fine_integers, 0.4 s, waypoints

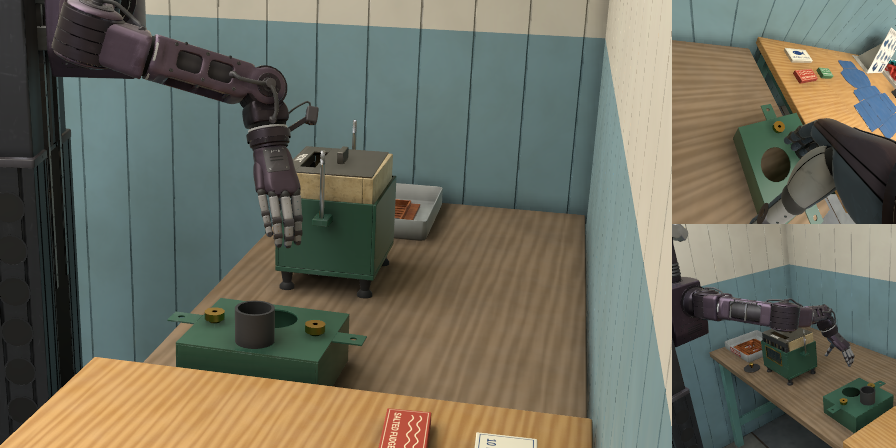R 423 -469 209, -1 24 -97, 31 -92 -23, 81, tips 12 -10 103, 18 89 104, 3 90 105, -11 90 102, -23 86 87. Base. Camera 513 -1968 683, -1 95 -30, 100 2 3
42322,-46894,20886,-28666,-4537,-408,8060,1248,-1047,10323,1811,8869,10395,327,8962,10531,-1086,9008,10246,-2316,8642,8654,0,0,0

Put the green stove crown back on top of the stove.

39263,-59487,17806,-28145,2637,-476,8060,1254,-1044,10328,1806,8874,10392,337,8910,10503,-1076,8962,10184,-2354,8829,8532,13,1,-1
